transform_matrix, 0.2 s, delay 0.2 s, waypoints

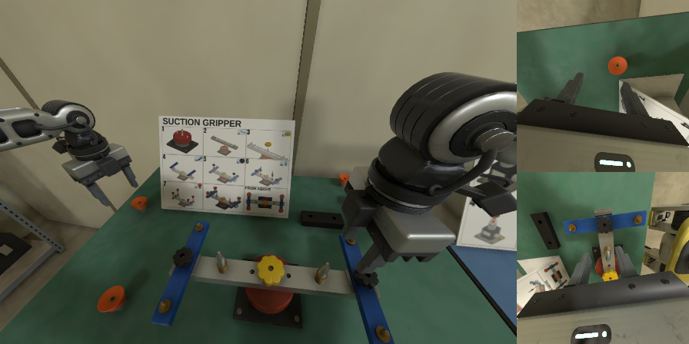R 282 -134 193, 0 0 -100, -100 -10 0, 44. L 433 421 120, -1 -1 -100, 94 -33 0, 68. Base. Head 5 38. Camera 126 8 453, 79 7 -61, 9 -100 0
right matrix: 0.096 -0.995 0.002 0.282 -0.995 -0.096 0.002 -0.134 -0.002 -0.002 -1.000 0.193; gripper: 0.044
left matrix: 0.331 0.944 -0.006 0.433 0.944 -0.331 -0.006 0.421 -0.008 -0.004 -1.000 0.120; gripper: 0.068
base: 0.000 0.000 0.000
head: 0.094 0.656

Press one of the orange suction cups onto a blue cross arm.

right matrix: 0.273 -0.962 -0.004 0.298 -0.962 -0.273 -0.006 -0.231 0.004 0.005 -1.000 0.206
left matrix: 0.205 0.979 0.000 0.468 0.979 -0.205 0.001 0.424 0.001 0.000 -1.000 0.075
